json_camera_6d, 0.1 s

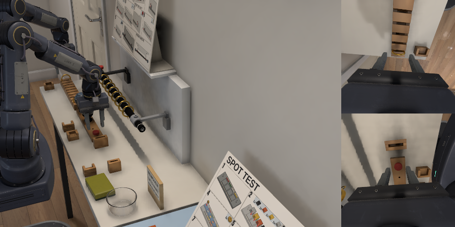R -290 44 1820, 1 88 47, -92 19 -34, 44. L -502 -207 2250, 2 88 47, -92 20 -34, 62. Base. Camera 954, -2 -88 -47
{"right": {"position": [-0.290, 0.044, 1.820], "rotation": [0.387, 0.429, -0.816, -0.922, 0.194, -0.335], "gripper": 0.044}, "left": {"position": [-0.502, -0.207, 2.250], "rotation": [0.398, 0.424, -0.814, -0.917, 0.200, -0.344], "gripper": 0.062}, "base": [0.000, 0.000, 0.000]}

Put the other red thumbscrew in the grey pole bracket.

{"right": {"position": [-0.290, 0.062, 1.830], "rotation": [0.387, 0.430, -0.816, -0.922, 0.194, -0.335], "gripper": 0.044}, "left": {"position": [-0.502, -0.207, 2.250], "rotation": [0.398, 0.424, -0.813, -0.917, 0.199, -0.344], "gripper": 0.062}, "base": [0.000, 0.000, 0.000]}
